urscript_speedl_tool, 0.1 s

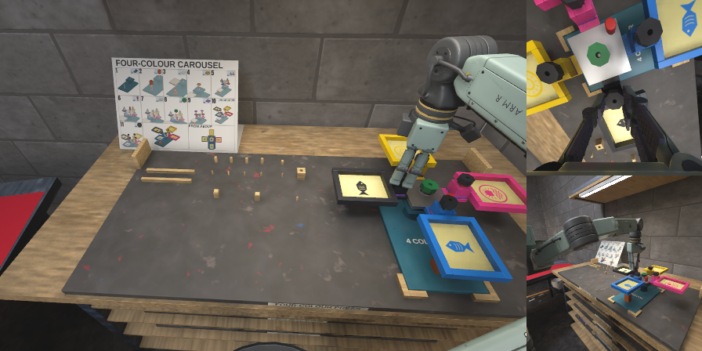R 315 388 423, 0 100 -1, -40 -1 -92, 27. Base. Camera 553, 0 68 73, 100 0 0

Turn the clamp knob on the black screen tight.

speedl(in_tool([0.001, 0.003, 0.000, 0.01, 0.00, -0.07]), a=5)
rq_move(254)
set_base([0.000, 0.000, 0.00])
